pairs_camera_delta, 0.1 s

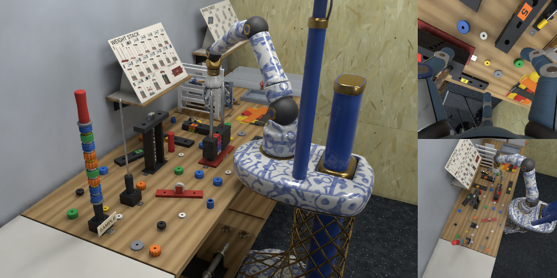R 22 -172 1956, 0 88 47, 46 -42 78, 120, tips 0 -68 146, 59 34 146, -59 34 147. Base. Camera 955, 0 -89 -46

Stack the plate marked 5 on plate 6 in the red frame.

position x=-4 y=+1 z=+7 rotation rx=-0.1 ry=-0.1 rz=+0.0 thumb thumb_x=+0 thumb_y=+0 thumb_z=+0 index index_x=+0 index_y=+0 index_z=+0 middle middle_x=+1 middle_y=-1 middle_z=+0 | base forward=+0 left=+0 turn_left=+0.0
